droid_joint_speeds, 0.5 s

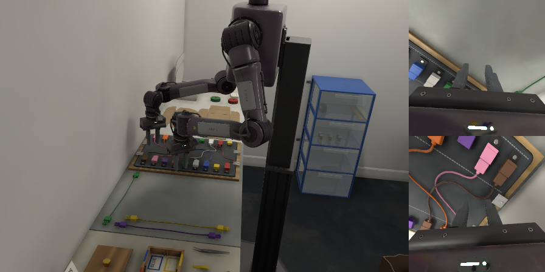R joints 19 0 -24 65 -47 -79 114, 477 -49 81, 0 -1 -100, 70 71 0, 32. L joints -22 13 -16 108 -41 -80 16, 285 132 81, 0 -1 -100, 70 71 -1, 32. Torso joints 935. Base. Camera -108 1446 852, 20 -89 -42, -97 -25 6

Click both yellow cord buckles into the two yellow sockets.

[0.03, -0.03, -0.03, -0.04, 0.00, 0.00, -0.04, 0.71, -0.04, 0.00, 0.04, 0.03, 0.01, 0.00, 0.02, 0.71, 0.000, 0.000, 0.000, 0.000]
